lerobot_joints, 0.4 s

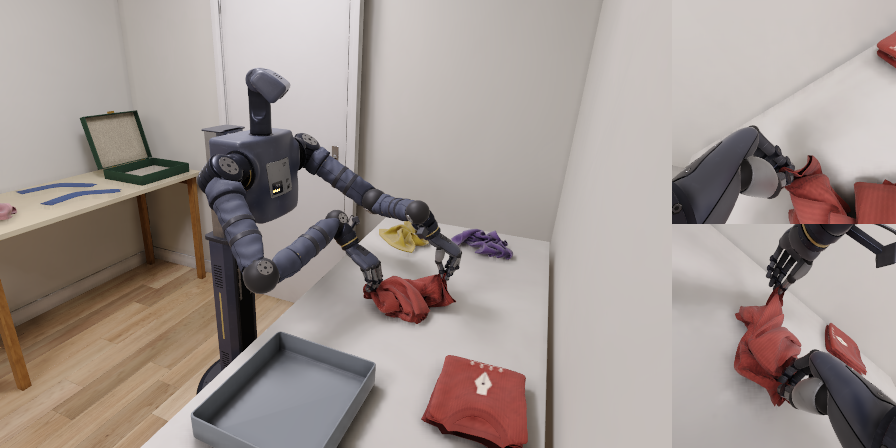R joints 47 25 -71 117 18 -96 74, 467 -34 73, 0 0 -100, 100 1 0, 0, tips 17 56 121, 21 71 125, 4 65 125, -13 64 122, -27 66 109. L joints 57 11 -53 72 17 -85 59, 683 83 108, 0 0 -100, -96 -28 0, 0, tips 14 -40 124, 21 -51 126, 3 -47 126, -13 -47 122, -28 -49 109. Torso joints 706. Base. Camera 939 -1148 742, -43 82 -36, 88 47 2
{"right_j1.pos": 47.2, "right_j2.pos": 25.0, "right_j3.pos": -71.4, "right_j4.pos": 117.2, "right_j5.pos": 17.7, "right_j6.pos": -95.8, "right_j7.pos": 73.8, "right_grip.pos": 0, "right_thumb_x.pos": 16.7, "right_thumb_y.pos": 56.3, "right_thumb_z.pos": 121.2, "right_index_x.pos": 21.1, "right_index_y.pos": 70.7, "right_index_z.pos": 125.2, "right_middle_x.pos": 4.0, "right_middle_y.pos": 64.7, "right_middle_z.pos": 125.3, "right_ring_x.pos": -12.6, "right_ring_y.pos": 63.9, "right_ring_z.pos": 121.9, "right_little_x.pos": -27.3, "right_little_y.pos": 65.8, "right_little_z.pos": 109.4, "left_j1.pos": 57.3, "left_j2.pos": 10.8, "left_j3.pos": -52.7, "left_j4.pos": 71.9, "left_j5.pos": 16.8, "left_j6.pos": -85.0, "left_j7.pos": 58.5, "left_grip.pos": 0, "left_thumb_x.pos": 13.6, "left_thumb_y.pos": -40.4, "left_thumb_z.pos": 124.2, "left_index_x.pos": 21.4, "left_index_y.pos": -50.6, "left_index_z.pos": 125.7, "left_middle_x.pos": 2.6, "left_middle_y.pos": -47.4, "left_middle_z.pos": 125.6, "left_ring_x.pos": -12.5, "left_ring_y.pos": -46.8, "left_ring_z.pos": 122.0, "left_little_x.pos": -27.8, "left_little_y.pos": -48.9, "left_little_z.pos": 109.2, "t1.pos": 706.5, "forward.pos": 0.0, "left.pos": 0.0, "turn_left.pos": 0.0}

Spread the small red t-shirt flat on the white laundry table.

{"right_j1.pos": 50.1, "right_j2.pos": 27.1, "right_j3.pos": -66.6, "right_j4.pos": 122.6, "right_j5.pos": 23.3, "right_j6.pos": -101.2, "right_j7.pos": 71.8, "right_grip.pos": 0, "right_thumb_x.pos": 18.6, "right_thumb_y.pos": 77.4, "right_thumb_z.pos": 109.3, "right_index_x.pos": 20.1, "right_index_y.pos": 54.7, "right_index_z.pos": 121.2, "right_middle_x.pos": 4.0, "right_middle_y.pos": 54.7, "right_middle_z.pos": 122.3, "right_ring_x.pos": -12.6, "right_ring_y.pos": 61.9, "right_ring_z.pos": 121.9, "right_little_x.pos": -27.3, "right_little_y.pos": 63.8, "right_little_z.pos": 109.4, "left_j1.pos": 58.5, "left_j2.pos": 16.0, "left_j3.pos": -50.0, "left_j4.pos": 79.2, "left_j5.pos": 22.9, "left_j6.pos": -86.3, "left_j7.pos": 50.0, "left_grip.pos": 0, "left_thumb_x.pos": 18.9, "left_thumb_y.pos": -71.1, "left_thumb_z.pos": 109.1, "left_index_x.pos": 19.1, "left_index_y.pos": -32.3, "left_index_z.pos": 117.6, "left_middle_x.pos": 4.9, "left_middle_y.pos": -38.8, "left_middle_z.pos": 121.1, "left_ring_x.pos": -12.5, "left_ring_y.pos": -47.1, "left_ring_z.pos": 122.0, "left_little_x.pos": -27.7, "left_little_y.pos": -49.6, "left_little_z.pos": 109.2, "t1.pos": 706.6, "forward.pos": 0.0, "left.pos": 0.0, "turn_left.pos": 0.0}
